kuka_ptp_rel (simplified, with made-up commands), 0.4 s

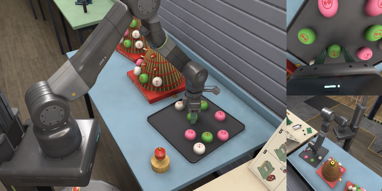R joints -33 61 81 0 39 -149, 547 236 23, 0 0 -100, 2 -100 0, 55. Torso joints 506. Base. Camera 434 -615 864, -8 76 -65, 100 6 -6

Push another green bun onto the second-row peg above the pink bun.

PTP_REL {A1 0.07, A2 0.27, A3 -0.17, A4 -0.03, A5 0.08, A6 -0.05}
GRIP(41.0)
